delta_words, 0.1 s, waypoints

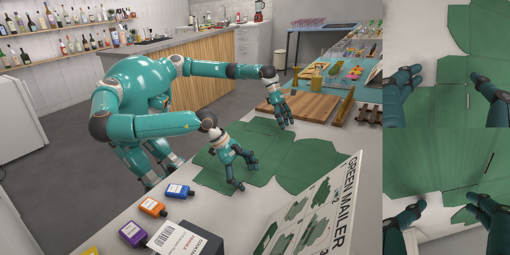R 126 500 568, 50 86 -10, 57 -23 79, 68, tips 0 -43 144, 12 42 146, -12 42 146. L 355 487 868, 24 86 -46, -57 -26 -78, 85, tips 0 51 146, 12 -50 147, -12 -50 147. Base. Camera 1326, -5 47 88, 99 11 0

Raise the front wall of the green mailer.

R left 9 down 8 away 8 tipaway 1 tipleft 3 open 1t500499500i500500500m500500500 L left 8 down 5 away 6 tipaway 2 tipleft 1 open 1t500500500i500500500m500500500 B500500500
